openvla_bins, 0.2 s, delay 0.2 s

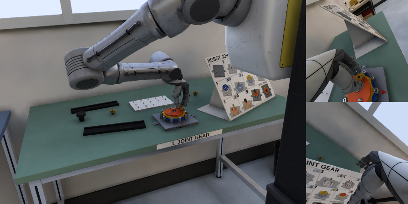R 508 -347 1229, 5 93 37, -35 -33 88, 104, tips 9 -10 133, 25 112 135, 7 113 135, -11 113 131. L 125 11 1124, 5 94 35, -65 29 -70, 24, tips 15 -31 134, 25 -71 135, 7 -71 136, -11 -44 71. Base. Camera 514, -5 -93 -37

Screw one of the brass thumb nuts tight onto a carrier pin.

128 128 128 128 128 128 255 128 128 128 128 128 128 128 128 128 128 128 128 129 128 128 124 50 97 58 128 128 128 128 128 128 128 128 128 128 128 128 128 128 128
